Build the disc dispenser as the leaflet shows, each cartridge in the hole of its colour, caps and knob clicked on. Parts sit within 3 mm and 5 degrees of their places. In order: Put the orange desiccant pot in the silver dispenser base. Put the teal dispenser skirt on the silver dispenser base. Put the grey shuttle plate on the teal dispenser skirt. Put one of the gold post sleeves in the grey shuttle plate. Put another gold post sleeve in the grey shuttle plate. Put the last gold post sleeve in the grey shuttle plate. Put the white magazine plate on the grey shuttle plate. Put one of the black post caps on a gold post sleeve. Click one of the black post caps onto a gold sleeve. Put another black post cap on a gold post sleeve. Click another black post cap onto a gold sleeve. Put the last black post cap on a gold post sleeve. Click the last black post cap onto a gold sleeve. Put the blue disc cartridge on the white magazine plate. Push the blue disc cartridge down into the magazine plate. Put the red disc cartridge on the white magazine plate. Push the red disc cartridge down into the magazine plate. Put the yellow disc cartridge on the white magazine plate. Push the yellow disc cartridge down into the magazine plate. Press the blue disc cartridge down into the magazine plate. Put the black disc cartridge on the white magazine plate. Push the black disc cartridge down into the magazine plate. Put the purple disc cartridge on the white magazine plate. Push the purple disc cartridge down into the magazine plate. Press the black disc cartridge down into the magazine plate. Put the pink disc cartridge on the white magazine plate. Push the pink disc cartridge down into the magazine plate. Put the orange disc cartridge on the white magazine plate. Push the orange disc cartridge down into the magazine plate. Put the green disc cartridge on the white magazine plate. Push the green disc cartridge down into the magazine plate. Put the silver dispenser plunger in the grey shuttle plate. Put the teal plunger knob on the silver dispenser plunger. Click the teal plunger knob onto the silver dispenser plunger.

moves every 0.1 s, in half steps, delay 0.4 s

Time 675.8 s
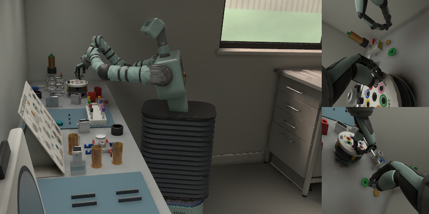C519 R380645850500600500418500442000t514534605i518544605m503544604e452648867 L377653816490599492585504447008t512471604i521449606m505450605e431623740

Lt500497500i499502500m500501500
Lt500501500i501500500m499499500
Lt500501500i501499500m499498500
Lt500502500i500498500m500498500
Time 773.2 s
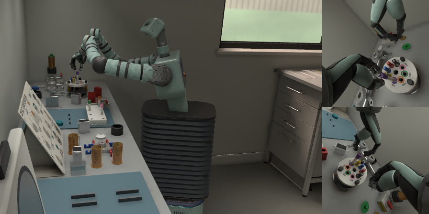C519 R380629820500600500418500442000t513534604i518544605m503544604e443638856 L379632792501600501593500463026t513480604i520442605m505441605e428607716

R500512452 L553514411498512499500e532526407
R502520480 L553514411498512499500
R504514495 L553514413499512498500
L555512414499512498500
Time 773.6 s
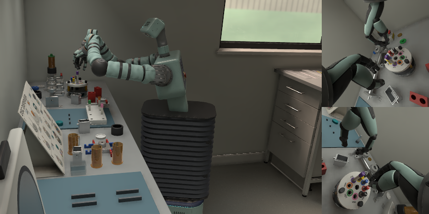C519 R379629801500600500418500442000t513534604i518544605m503544604e440636844 L389629774500600501590501457026t513480604i520442605m505441605e431607695

L555514412499512498500
L554514410498512499500
L553514411498512499500
L553516412499510498500
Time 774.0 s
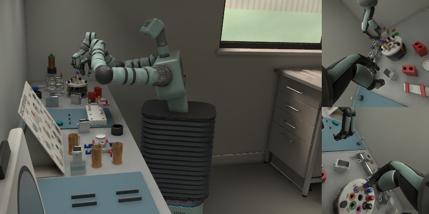C519 R378632794500600500418500442000t513534604i518544605m503544604e440638840 L400632755500600501586501449026t513480604i520442605m505441605e440611674

L553516412499510498500
L556514410499512498500
L557516413499514498500
R503496503 L554518418498512499500
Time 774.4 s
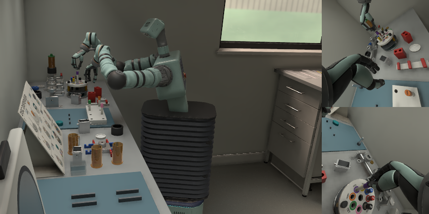C519 R379632794500600500418500442000t513534604i518544605m503544604e440638840 L412636735499600501581501441026t513480604i520442605m505441605e459610655

L546528422499510502500
L536538434499508502500
L523546459
L511542484
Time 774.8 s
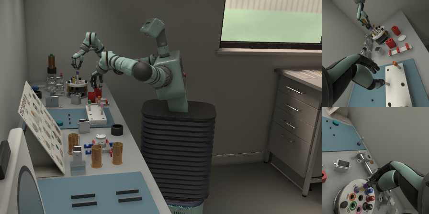C519 R378632794500600500418500442000t513534604i518544605m503544604e440638840 L423640715501600500575500434026t513480604i520442605m505441605e491591646

L505524497
hold
hold
hold
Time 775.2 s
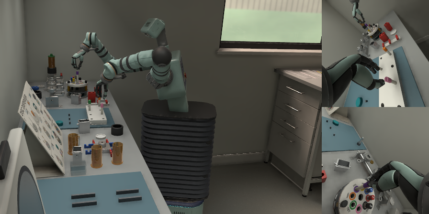C519 R379632794500600500418500442000t513534604i518544605m503544604e440638840 L431649702499600501571501430026t513480604i520442605m505441605e507579652

hold
hold
hold
R503498505 L501498502
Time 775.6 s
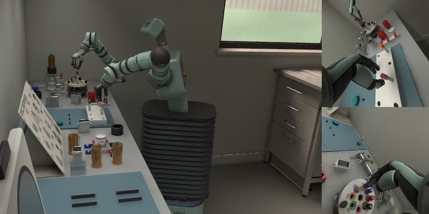C519 R378632794500600500418500442000t513534604i518544605m503544604e440638840 L431652701500600500571500430026t513480604i520442605m505441605e506579651

hold
hold
hold
hold
hold
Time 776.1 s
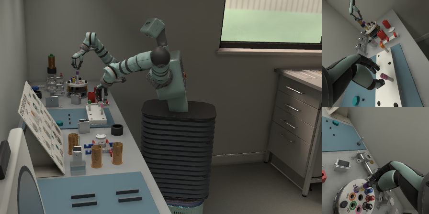C519 R378632794500600500418500442000t513534604i518544605m503544604e440638840 L431652701500600500571500430026t513480604i520442605m505441605e505579651

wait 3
R502506501 L504506501
R500516500 L504518501
R501522502 L501522502
R501526502 L502518501
R501532504m501500500 L504508501
R503536505t500502500m501501500
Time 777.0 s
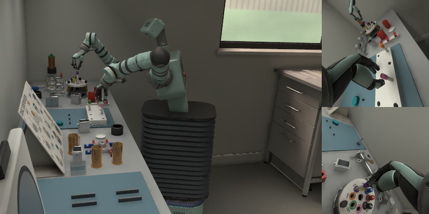C519 R378633794500600500418500442000t513534604i518544605m503544604e440639840 L431653701500600500571500430026t513480604i520442605m505441605e505579651

R501542504t501503500i499498499 L499498502
R499542504t501504500i499497499m500502501
R501540504i499495498m500502501
R501536502t502504499i499493497m499502501
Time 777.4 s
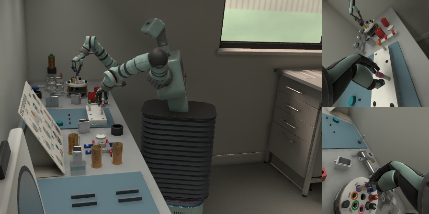C519 R378638794500600500418500442000t513534604i518544605m503543604e441642840 L431657701500600500571500430026t513480604i520442605m505441605e503580650

R501526502
hold
Rt502500499i501497499m500500501
R499512504t503500498i502495498
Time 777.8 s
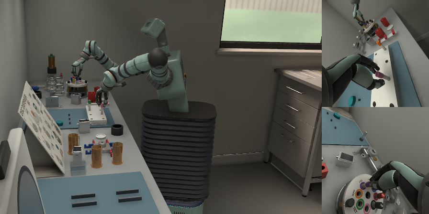C519 R378646795500600500418500442000t512535604i517545605m504544604e443648841 L431658701500600500571500430026t513480604i520442605m505441605e502581650

R499504504i502494498m500501502
R501494502t503501498i501493498m500502503
R503482503t503503499i499495498m500505504
R503474503t501503501i498497499m500507504e497486491
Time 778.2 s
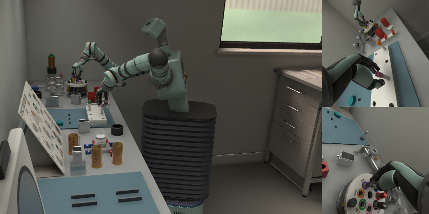C519 R378647795499600500418499442000t512535604i517545605m503544603e444649841 L431658701500600500571500430026t513480604i520442605m505441605e502581650

R504478501t500502501i498501500m500502500
Ri499502501m500498498
Rt500501500m500497497
Rt500501500
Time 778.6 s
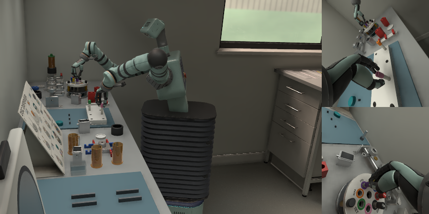C519 R378646795500600500418500442000t514533603i520541604m504544605e443648842 L431658701500600500571500430026t513480604i520442605m505441605e502581650

R503500503m500499499
R503506503
R503514503i500500499
R503516503
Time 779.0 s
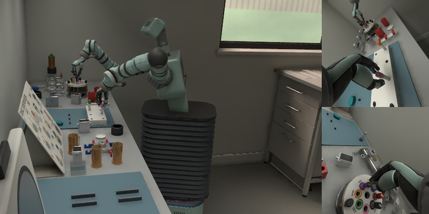C519 R378644795500600500418500442000t513534604i518544605m504545605e443646840 L431658701500600500571500430026t513480604i520442605m505441605e502580650

R503512503
R502506501
R502506501i499500501
R502506499
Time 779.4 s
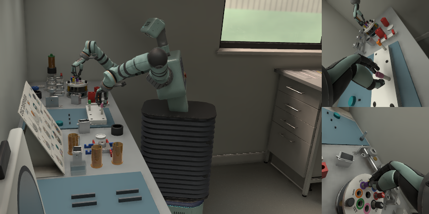C519 R378646795500600500418500442000t513534604i518544605m504544604e444648841 L431658701500600500571500430026t513480604i520442605m505441605e502580650

R502506499
Ri500502502
R501504502i500504502
R501498504i501506502
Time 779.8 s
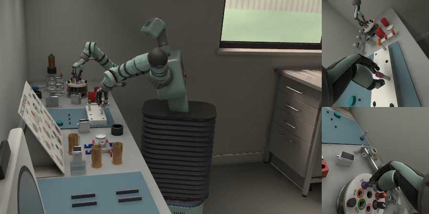C519 R378647795499600500418499442000t513534604i518543604m504544604e444649841 L431657701500600500571500430026t513480604i520442605m505441605e502580650

R501492504i502507500
R501484502i503510500
R503478503i501502499
Ri499497499
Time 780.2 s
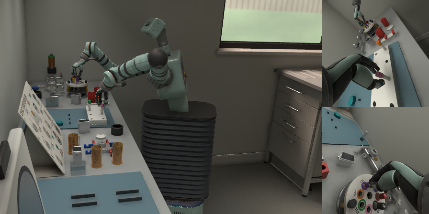C519 R378647794500600500418499442000t512533605i517542605m504544604e444648840 L431658701500600500571500430026t513480604i520442605m505441605e502580650

R504492501i499494499
Ri499495500
hold
R503498505
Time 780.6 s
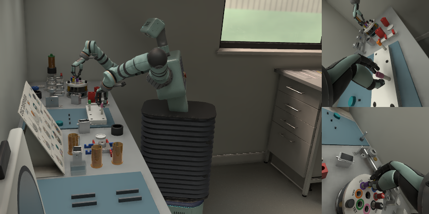C519 R378645795500600500418500442000t513534604i519550605m504544604e443647841 L431658701500600500571500430026t513480604i520442605m505441605e502580650

R498498520
R493496538
R489496553
R486498561
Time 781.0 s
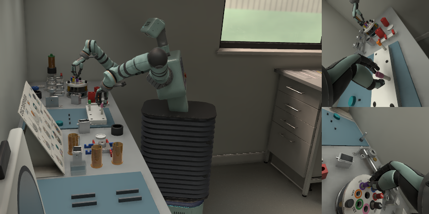C519 R378644795500600500418500442000t513534604i518545605m504544604e443646841 L431658701500600500571500430026t513480604i520442605m505441605e502580650

R488506555
R492512541
R498514522
R502514507
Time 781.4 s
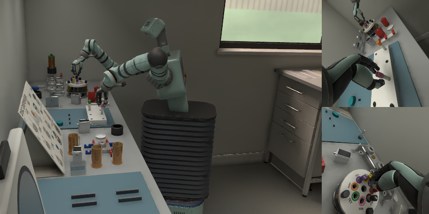C519 R376644802500600500418500442000t513534604i518544605m504544604e443646844 L431658701500600500571500430026t513480604i520442605m505441605e502580650

R502508499
Ri500500499
R501506498i500501499
R501506496i500502500
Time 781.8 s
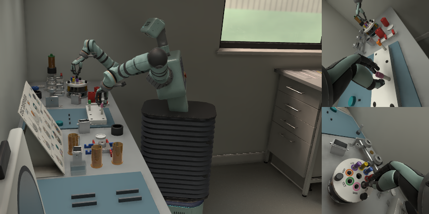C519 R374647811500600500418500442000t513534604i518544605m504544604e445647849 L431658702500600500571500430026t513480604i520442605m505441605e502580650

Ri500504501
Rt501503499i500505503
R502496501t501504499m500500501
R502490501i501503503
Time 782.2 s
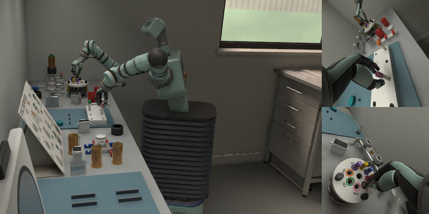C519 R374647810500600500418500442000t513533604i518542603m504544604e445647848 L431658701500600500571500430026t513480604i520442605m505441605e502580650

R502484501t501501499i501503502e494494492
R504478501t500499500i500499499m500500499
R506484502i500497498
hold
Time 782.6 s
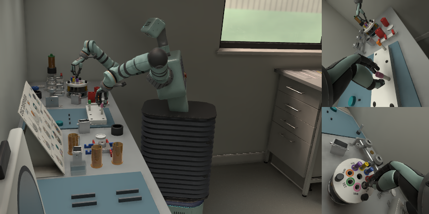C519 R374647810500600500418500442000t513535604i517545605m504544604e444647848 L431658701500600500571500430026t513480604i520442605m505441605e502581650

Ri500498499
hold
Lt500497500i500503500m500502500
Lt500495500i500505500m500504500
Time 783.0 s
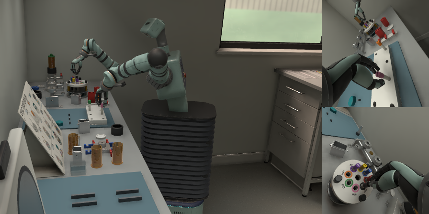C519 R374644810500600500418500442000t513535604i518546605m504544604e444646848 L431658701500600500571500430026t513480604i520442605m505441605e503580650

Lt500495500i500506500
L504496501t500496500i500506500m500504500
Lt500496500i500506500m500504500
Lm500504500
Lt500496500m500504500
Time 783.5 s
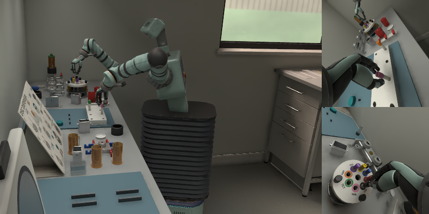C519 R374644810500600500418500442000t513535604i518545605m504544603e444646848 L431658701500600500571500430022t513478604i520444606m505443605e503580650

Lt500501500i500501499m500504500
Lt500496499i500504499m500500499
Lt501492498i499506498m500501499
R503496505 L502494501t502487496i499507498m500503498
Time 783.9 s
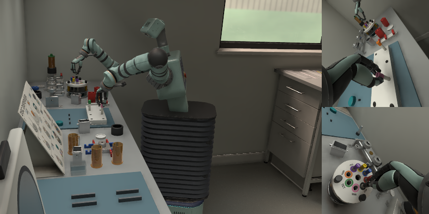C519 R374644810500600500418500442000t513535604i518545605m504544603e444646848 L431657701500600500571500430012t513474604i520450606m505448605e503580650

R507488519 L504476501
R513482535 L503452503i499509497
R517474555 L499434512500500500500t502491497i498508497m500503499
R521466571 L491424524500498500500t502493498i498507498m500502500
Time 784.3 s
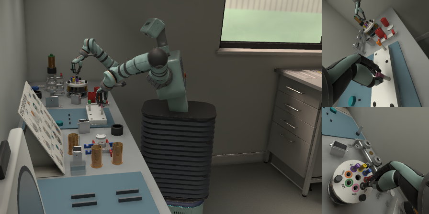C519 R374644810500600500418500442000t513535604i518545605m504544603e444646848 L431658701500600500571500430009t512473604i520451606m505450604e503580650

R523464578 L479428550500496500500
R523466578e511484541 L468440572501494498500t502492498m500502499
R518472566e509486532 L470460573501494498500t502491497i498508497m500503498
R514476550e507486527 L472474560502492501500t502489497e372656462
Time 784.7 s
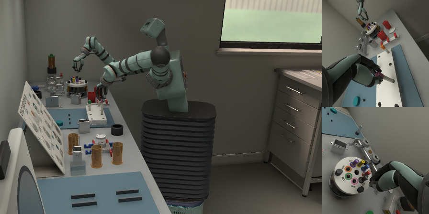C519 R376641817500600500418500442000t513535604i518545605m504544603e444645853 L431649702500600500571500430007t512471604i521451606m505451604e506579651

R514478544 L469478555503490503500e364648493
R513478539 L464480573501490502500i499508497e361598532
R512480537 L462484593499490502500e360558563
R509488526 L459484603499490502500
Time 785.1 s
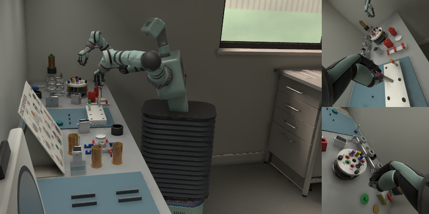C519 R380634833500600500418499442000t513535604i518545605m504544603e447641862 L425636716501600499574498432008t512472604i520451606m505451604e492588647

L457484604499490502500
R504496501 L456486600500490500500
L456488598500488500500
L457488596501488502500
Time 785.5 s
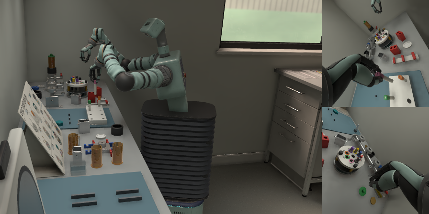C519 R382630841500600500418500442000t513535604i518545605m504544603e449639868 L416633731501600500579500438007t512471604i521451606m506451604e463611652

L457486596501490502500
L456486598502490501500t503489496e452496605
L456488598502488501500e460500607
L455488595501488502500
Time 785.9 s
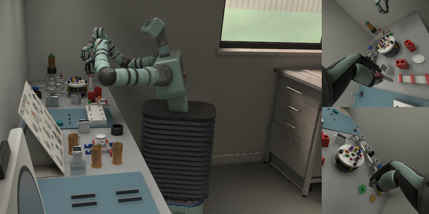C519 R383630843500600500418500442000t513535604i518545605m504544603e449638869 L406630754501600499584499445007t512471604i521452606m506451604e441611673

L455488595501490502500
L455488595502490501500
L456492593502490501500
L458506586501490502500
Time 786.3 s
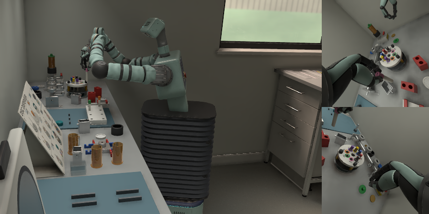C519 R383630843500600500418500442000t513535604i518545605m504544603e449638869 L396627776501600500588499452007t513471604i521451606m506451604e430608696

L461522576501490502500
L476536547
L492540514
L497532495
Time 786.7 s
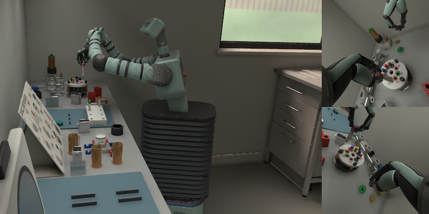C519 R383630843500600500418500442000t513535604i518545605m504544603e449638869 L385625798501600499591499460007t513471604i521451606m506451604e428605721

L500520494
L501512496
L502504499
L503500497
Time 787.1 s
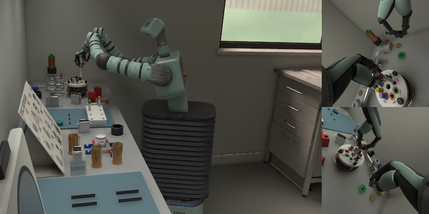C519 R383630843500600500418500442000t513535604i518545605m504544603e449638869 L380632810500600499593499464007t513471604i521451606m506451604e430607734

Lt504489497i497509497m499503499
hold
hold
hold
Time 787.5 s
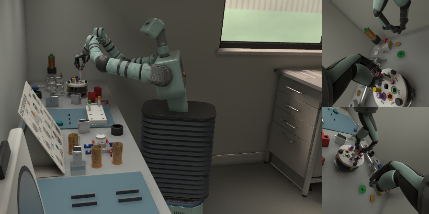C519 R383630843500600500418500442000t513535604i518545605m504544603e449638869 L380636810500600500593500464007t513471604i521451606m506451604e429609734

hold
hold
R504496495 L504496495t501489496
hold
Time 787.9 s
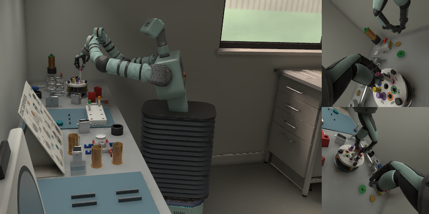C519 R383630843500600500418500442000t513535604i518545605m504544603e449638869 L380636809500600500593500464007t514471604i520451606m505452604e429610733

hold
hold
hold
Lt500490496
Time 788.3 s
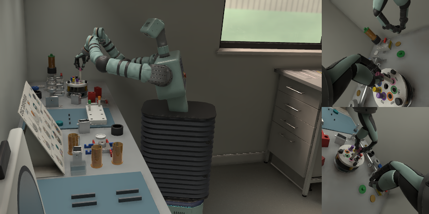C519 R383630843500600500418500442000t513535604i518545605m504544603e449638869 L380636809500600500593500464007t515471604i519451606m505452604e429610733

hold
hold
hold
L503498497502500501500
L504498495504500501500
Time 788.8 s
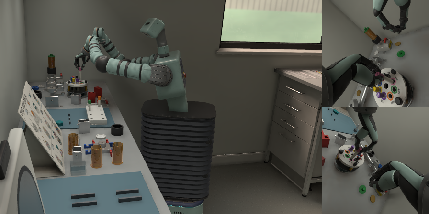C519 R383630843500600500418500442000t513535604i518545605m504544603e449638869 L380636809500600500593500464007t514471604i519451606m505452604e429610733

L502498494506498502500
L502498494506498502500
L501500496504500501500
L503504497504500501500
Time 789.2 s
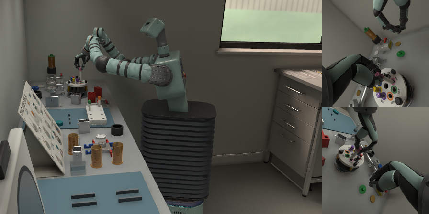C519 R383630843500600500418500442000t513535604i518545605m504544603e449638869 L380636809500600500593500464007t513471604i519451606m505452604e429610733

L503510497
L503512497
L502506499
hold
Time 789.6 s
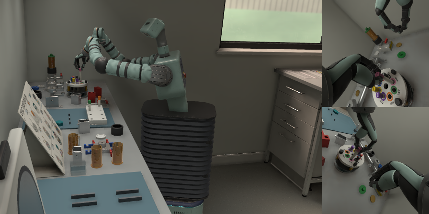C519 R383630843500600500418500442000t513535604i518545605m504544603e449638869 L379636809499600504593502464007t513471604i519451606m505452604e428611731

hold
L501498498t500490497
R501496498 L503492497
L503490497
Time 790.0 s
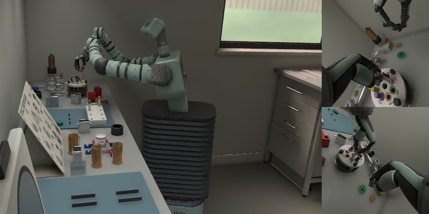C519 R383630843500600500418500442000t513535604i518545605m504544603e449638869 L380638809498600505593503465007t513471603i519451606m505452604e428612730

L503488497
L504490499t502491498i499508497m501501500
L504492499t502493499i499507497
L503494497
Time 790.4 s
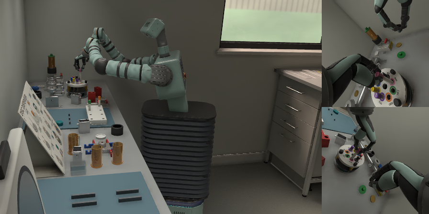C519 R383630843500600500418500442000t513535604i518545605m504544603e449638869 L379638809499600505593503465007t512471604i519451606m505452604e428612730

hold
hold
hold
Lt503492498i499506498
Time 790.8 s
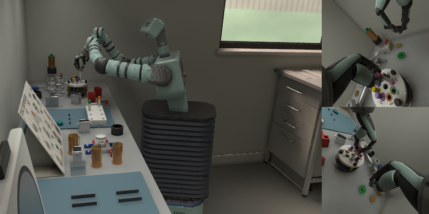C519 R383630843500600500418500442000t513535604i518545605m504544603e449638869 L380636809499600505593503465008t512472604i520452606m505451604e428611730

Lt504492498
hold
hold
Li499507498m500501500
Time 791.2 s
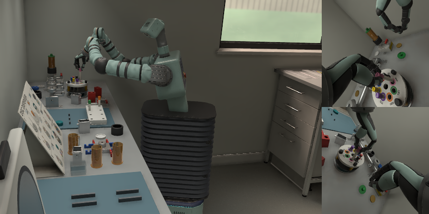C519 R383630843500600500418500442000t513535604i518545605m504544603e449638869 L380636809499600505593503465008t512472605i520452605m506451604e428611730

Lt502492498
hold
hold
hold
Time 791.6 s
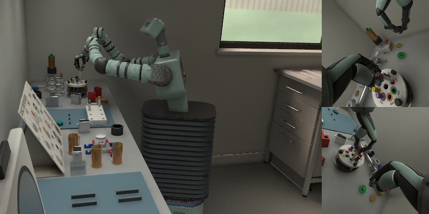C519 R383630843500600500418500442000t513535604i518545605m504544603e449638869 L380636809499600505593503465008t513473605i520452606m506451604e428611730

L502496499498500499500
L501496498497500497500
L501498498497500497500
L502498499497500497500
L502496499497500497500
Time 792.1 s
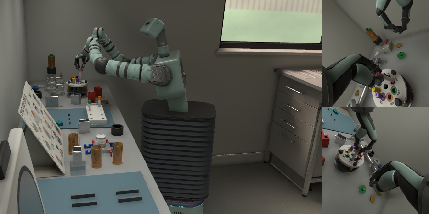C519 R383630843500600500418500442000t513535604i518545605m504544603e449638869 L380636809499600505593503465008t513472605i521452606m506451605e428611730

L501496498497500497500
L501500498497500497500
L502504499496500499500
L503508497
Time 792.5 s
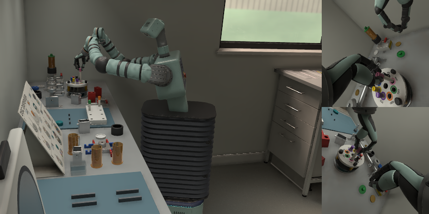C519 R383630843500600500418500442000t513535604i518545605m504544603e449638869 L379636809501600502593499465008t513472605i521452606m506451605e429611732

L503510497
L503506497
hold
hold
